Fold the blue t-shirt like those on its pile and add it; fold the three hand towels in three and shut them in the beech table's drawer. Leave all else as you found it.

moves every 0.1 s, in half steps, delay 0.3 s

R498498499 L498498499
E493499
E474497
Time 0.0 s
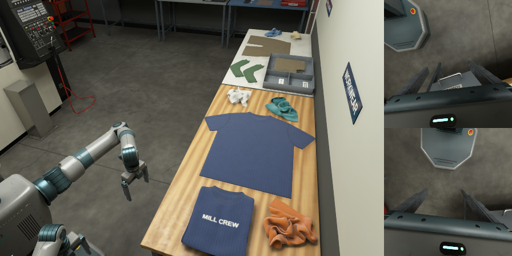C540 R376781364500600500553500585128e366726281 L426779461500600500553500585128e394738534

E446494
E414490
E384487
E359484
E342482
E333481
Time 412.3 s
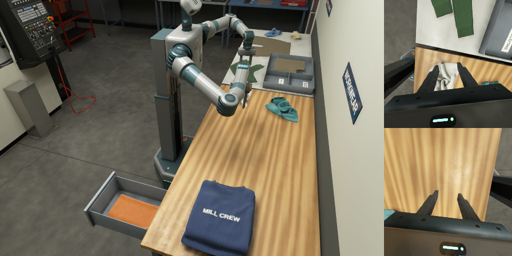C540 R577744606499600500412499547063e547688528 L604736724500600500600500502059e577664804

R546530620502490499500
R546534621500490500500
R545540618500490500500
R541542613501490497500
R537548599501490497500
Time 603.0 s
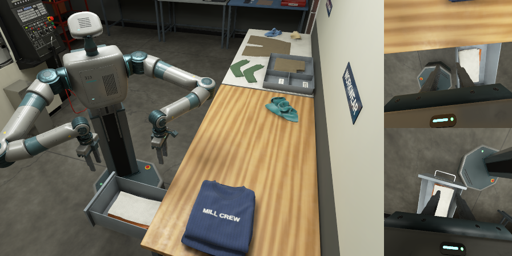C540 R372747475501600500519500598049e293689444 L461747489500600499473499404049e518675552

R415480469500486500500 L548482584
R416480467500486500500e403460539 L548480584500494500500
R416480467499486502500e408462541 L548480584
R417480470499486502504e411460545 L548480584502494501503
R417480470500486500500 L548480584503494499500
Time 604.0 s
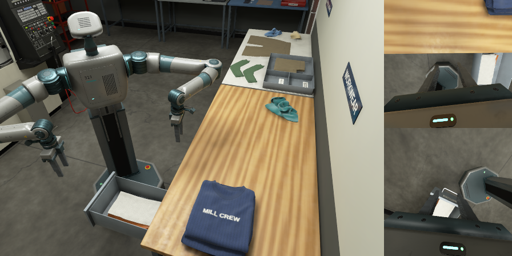C540 R337740461500600500498500600057e251673460 L482740524500600500481500402056e530668594

R459490484 L523490543
R472494488500496500500 L515492528
R485496495 L508496515
hold
hold
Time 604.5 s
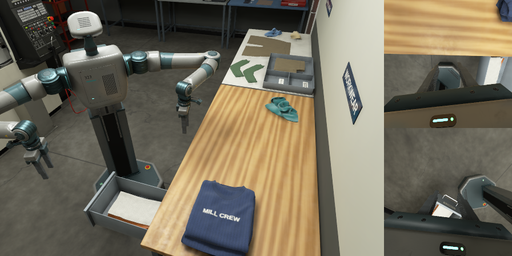C540 R322736455500600500490500599060e238668471 L490736538500600500485500401059e529665614

hold
L499498502
hold
hold
R498500504
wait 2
B501501501
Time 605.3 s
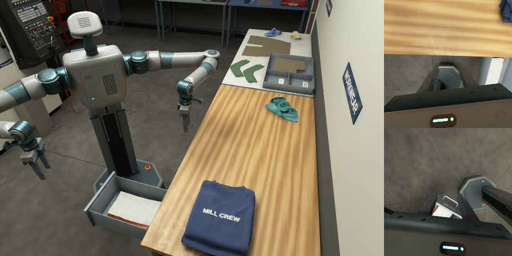C540 R321736455500600500489500599060e238668472 L491736539500600500485500401059e529665615

B504506506
B508513513
B513521520
B517528527
B520535534
B523540540
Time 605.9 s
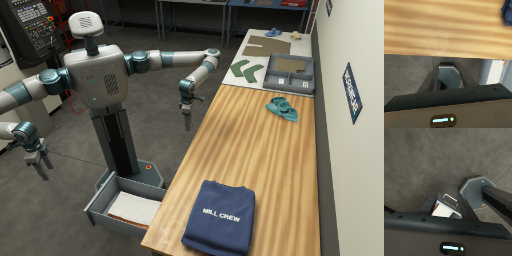C540 R327736454501600500487500599060e242668469 L495736542500600501487501401059e531665617

B527546545
B530551550
B532556554
B533559558
B534562561
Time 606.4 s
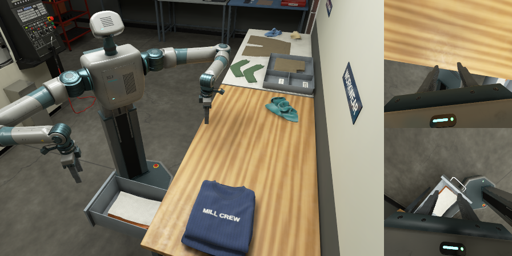C540 R370736449500600500473500596060e280668454 L524736560500600501501501400059e547665638

B535564562
B536565563
B536565564
B536564564
B535563561
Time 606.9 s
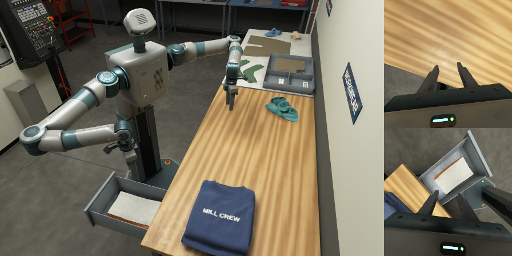C540 R442736456500600500451500587060e359668439 L566736600500600500525500403059e572665684

B534560559
B532557556
B530553552
B528549547
B525543543
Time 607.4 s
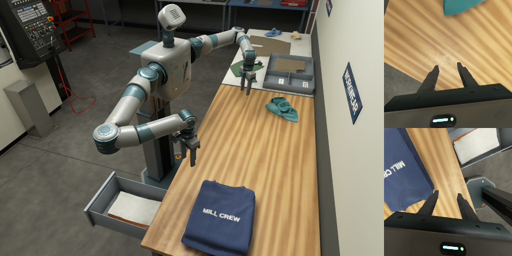C540 R506736477500600500433500575060e428668442 L595736644499600500545500411059e582665728

B522536537
B518530530
B514524523
B510517517
B506509510
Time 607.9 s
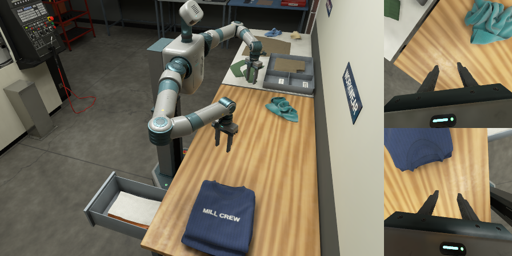C540 R543736497499600500424500565060e467668451 L609737675499600500557500418059e584665754

hold
hold
hold
hold
hold
